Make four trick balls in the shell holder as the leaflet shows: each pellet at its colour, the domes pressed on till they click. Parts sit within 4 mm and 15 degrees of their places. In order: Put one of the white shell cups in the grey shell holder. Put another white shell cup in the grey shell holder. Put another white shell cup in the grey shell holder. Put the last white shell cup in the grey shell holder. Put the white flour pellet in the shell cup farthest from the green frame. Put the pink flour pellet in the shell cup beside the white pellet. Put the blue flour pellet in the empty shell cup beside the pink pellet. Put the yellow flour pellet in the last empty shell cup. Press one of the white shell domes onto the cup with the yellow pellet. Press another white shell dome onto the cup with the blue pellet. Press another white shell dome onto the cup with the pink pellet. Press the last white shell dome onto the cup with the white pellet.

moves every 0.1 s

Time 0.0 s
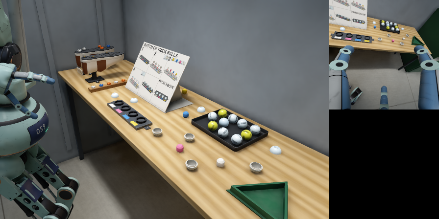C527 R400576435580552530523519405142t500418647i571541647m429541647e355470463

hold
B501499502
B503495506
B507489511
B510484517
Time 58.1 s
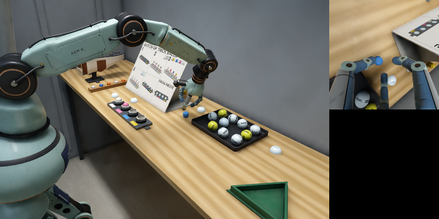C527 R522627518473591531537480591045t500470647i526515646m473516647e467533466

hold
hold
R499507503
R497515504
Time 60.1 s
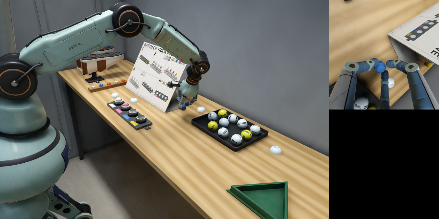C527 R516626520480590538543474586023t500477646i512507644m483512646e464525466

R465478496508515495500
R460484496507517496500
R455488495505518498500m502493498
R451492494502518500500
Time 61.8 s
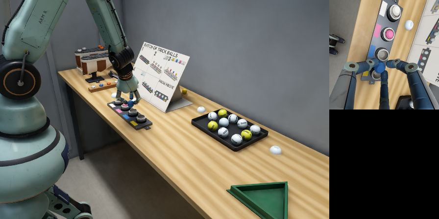C527 R458618510504591541590479538023t500477646i512507644m482511646e427482460

R501507511
R503515521
R503520523
R502519517
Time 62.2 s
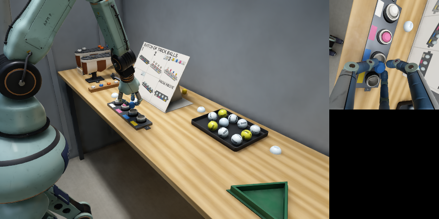C527 R459624517504591540590480538023t500477646i512507644m482511646e431487466

R501516509
R501512503
R501509501
R501506501t500504499m502495499
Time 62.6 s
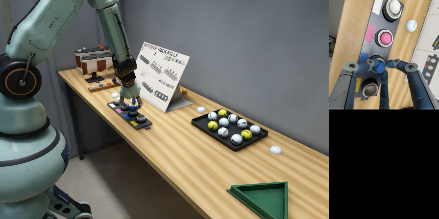C527 R459629519504591540590480538023t500477646i512507644m482511646e434491470

Rt500501500m501498500
Rt500499500i501501500m499501500
Rt500497499i503502500m498502499
Rt500495499i505503500m496502499
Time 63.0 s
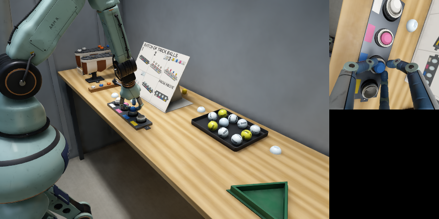C527 R459630520504591540590479538026t500475646i513508644m481512646e435492470

Rt500493500i510506502m493503500
Rt500497501i510506503
R500498500t500499501
R500491500i505503501
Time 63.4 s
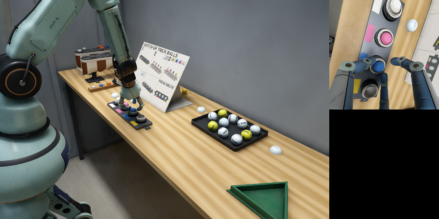C527 R459630520504591540590479538042t500470646i523514646m474515646e435492470

R500483499
R505475494501499500500
R513471487503499500500
R523474477504498500500
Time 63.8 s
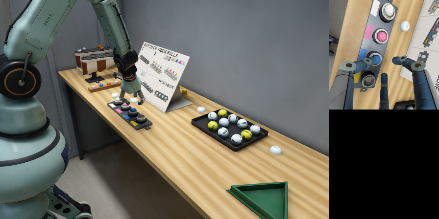C527 R462620517504590543590478538044t500470647i526515646m474515646e430486463

R531481469504497500500
R535489465504496500500
R533494465504495500500
R528497470503496500500
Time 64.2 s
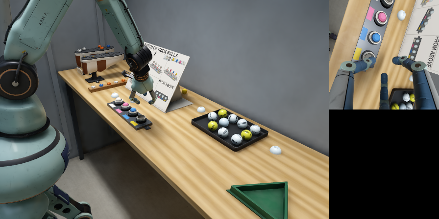C527 R476614503501587549587475542044t500470647i526515646m474515646e434484453

R521499477501497500500
R511500487
hold
R500500500500500500500
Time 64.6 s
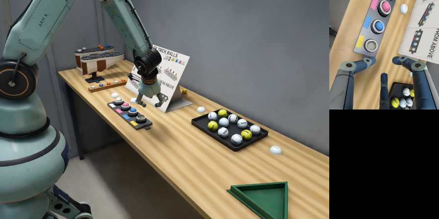C527 R481614497500587550586475544044t500470647i526515646m474515646e437486450

hold
hold
B501500500
B508499500
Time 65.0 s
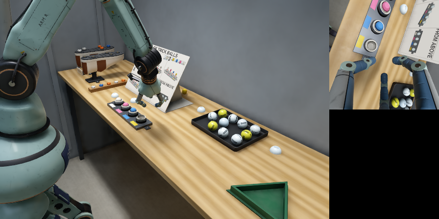C527 R481613497500587550586475544044t500470647i526515646m474515646e437486450

B522497500
R502501501 B537495501
B549493501
B555493501
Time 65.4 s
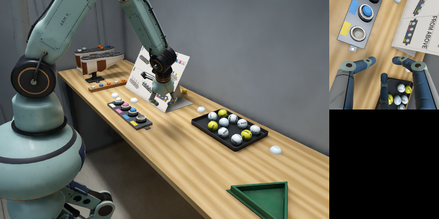C527 R495613500500587550586475544044t500470647i526515646m474515646e451486453

B556493501
B550493501
B540494500
B526496500
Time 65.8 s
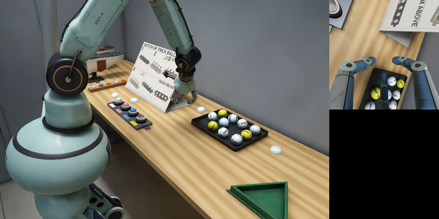C527 R518614505499587550586475545044t500470647i526515646m474515646e473486457

B510499500
hold
hold
hold
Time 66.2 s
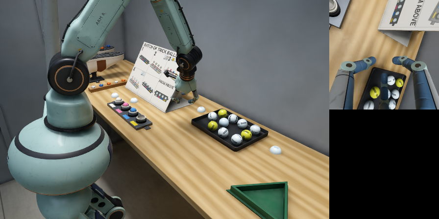C527 R518613505500587550586475545044t500470647i526515646m474515646e475486458

hold
hold
hold
hold
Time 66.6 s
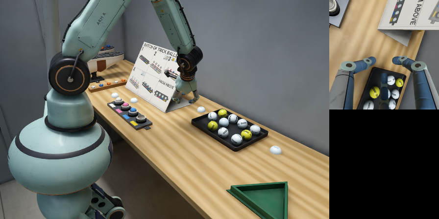C527 R518614505499587550586475545044t500470647i526515646m474515646e475486458

R507503509501499499500
R515506520
R522509530502498498500
R527510537503497498500
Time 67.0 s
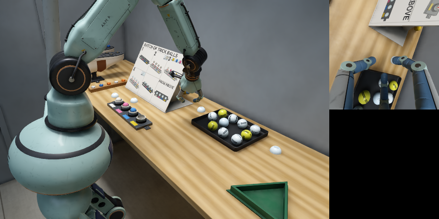C527 R524616513500586551585473546044t500470647i526515646m474515646e479490462

R529512540503496498500
R530513541503495499500
R529514541504494500500
R529514542504493502500
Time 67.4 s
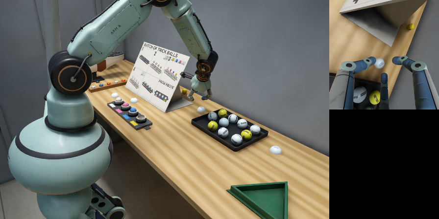C527 R538622533495583555580471552044t500470647i526515646m474515646e489502470

R527514543505491504500
R525515543506489506500
R517514542507488508500
R509512541508487508500
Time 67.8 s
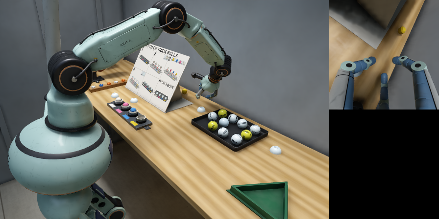C527 R546628551477577559573474563044t500470647i526515646m474515646e499524479

R497509541509486507500
R487507541509486506500
R479505541509487504500
R475503539509488502500
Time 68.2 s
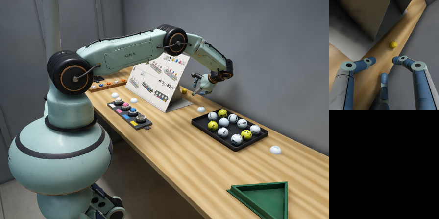C527 R540630569459567561561471573044t500470647i526515646m474515646e502546487

R476501533508490500500
R481501525506493499500
R490501514504497499500
R497501505502499500500
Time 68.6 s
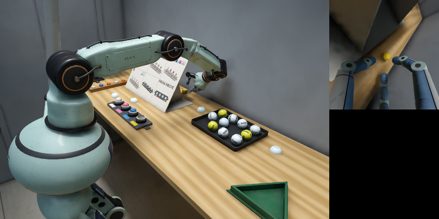C527 R533631578454563562554465576044t500470647i526515646m474515646e499552493

R500500500
hold
R500500501
R498503506501500499500
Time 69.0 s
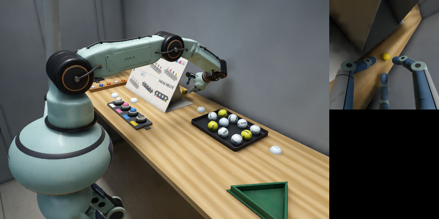C527 R533631578454563562554464576044t500470647i526515646m474515646e499553493

R494505512501499498500
R491506517
R489507519
R489508517
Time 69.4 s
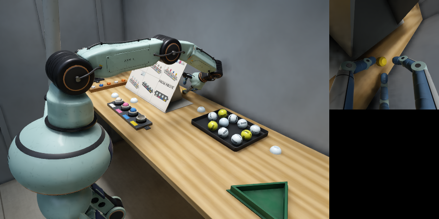C527 R529633586454563562553463576044t500470647i526515646m474515646e497556496

R491507514
R493506510
R495505507
R497504504
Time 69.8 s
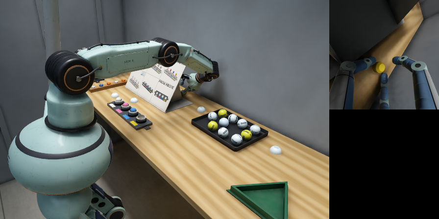C527 R526636590454563562553463576044t500470647i526515646m474515646e495560499

R499503502
R500501501
hold
hold
Rt500510500i491495500m509495500
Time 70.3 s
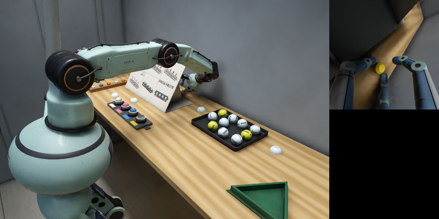C527 R526636590454563562553463576044t500470647i526515646m474515646e495561499

Rt500503499i497498499m503498499
Rt500504500i497498500m502498500
Rt500504500i496498500m503498500
Rt500504501i497498501m503499501
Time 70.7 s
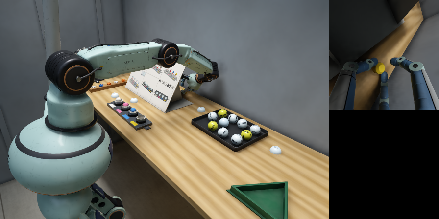C527 R526636590454563562553463576033t500476647i521512646m478512646e495561499

Rt500504500i496498500m503498500
Rt500502499i498499499m502498499
Rt500505497i495497497m506495497
hold
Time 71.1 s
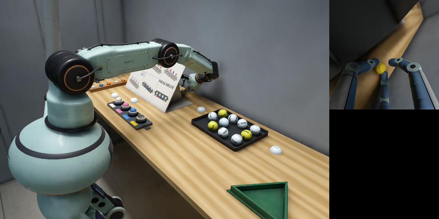C527 R526636590454563562553463576027t500478647i517510645m480513646e495561499

Rt500506498i495497498m507494497
hold
hold
hold
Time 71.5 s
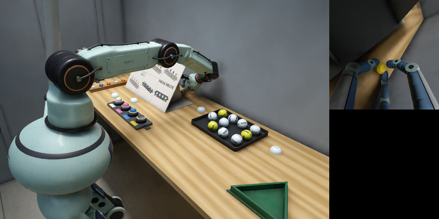C527 R526636590454563562553463576023t500479646i512507643m481513646e495561499

R500496499
R502492497
R507490491
R511489483m505493497
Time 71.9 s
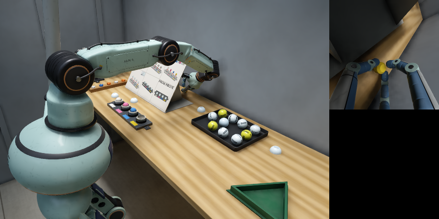C527 R527634589454563563553463576022t500479646i512507643m481513646e496558498

R516488475
R519490469
R522493462499502500500
R523496458497503499500
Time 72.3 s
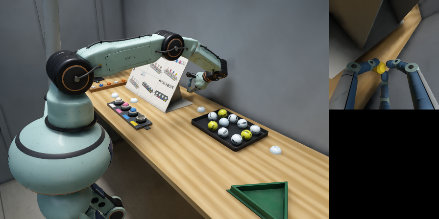C527 R535630575455563563554463576022t500479646i512507643m481513646e500550491

R523498454496505497500
R520498452495507496500t500506498m504492497
R511496451494508492500
R500494450494508489500
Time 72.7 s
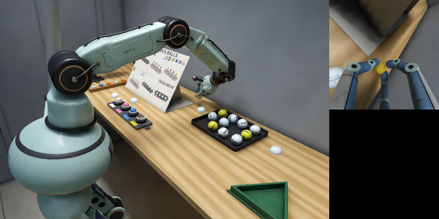C527 R543629555466570563559464572023t500479647i512507643m481512646e502534481

R486491452494508488500
R475491455494507488500
R467492457494505490500
R464493459496503493500
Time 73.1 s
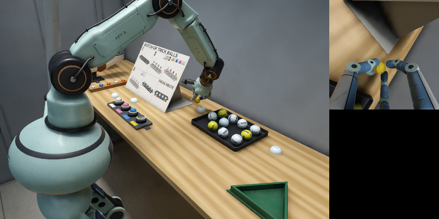C527 R535625534486579560560459568023t500479647i512507643m480512646e493509472

R462494463497501497500
R461495465
R458496468500498501500
R457497470502496503500
